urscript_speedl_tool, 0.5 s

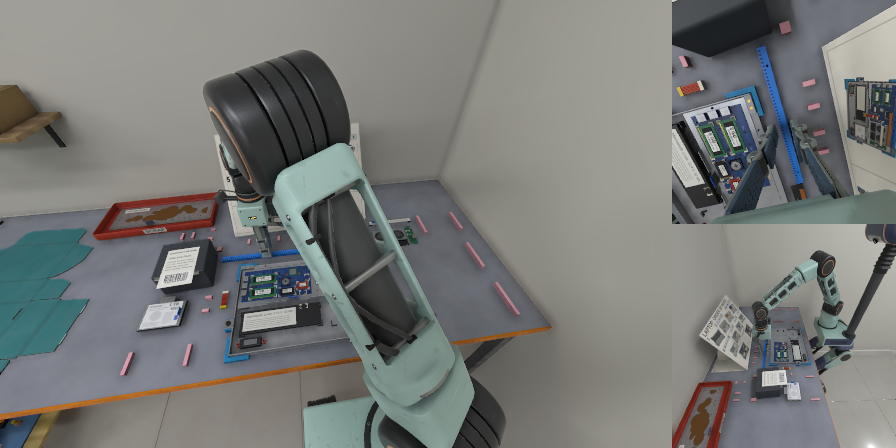R -197 542 472, 0 100 0, -15 0 99, 24. Base. Camera 1383, 0 69 72, 100 0 0

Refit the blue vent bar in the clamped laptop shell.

speedl(in_tool([0.000, -0.001, 0.009, 0.00, 0.00, 0.00]), a=5)
rq_move(210)
set_base([0.000, 0.000, 0.000])
